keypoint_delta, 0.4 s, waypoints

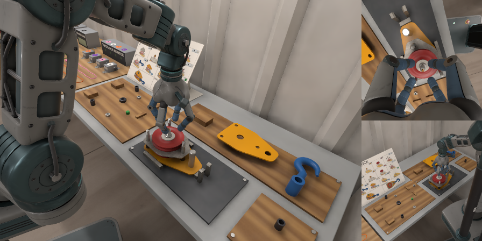R -13 412 531, 0 100 0, -91 0 40, 51, tips 0 -35 157, 33 0 157, 0 35 157, -36 0 157. Base. Camera 540, 3 60 80, 100 -5 0

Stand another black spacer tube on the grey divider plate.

R612482402487501473513501525t500500500i503500501m500501500r499500501 B500500500
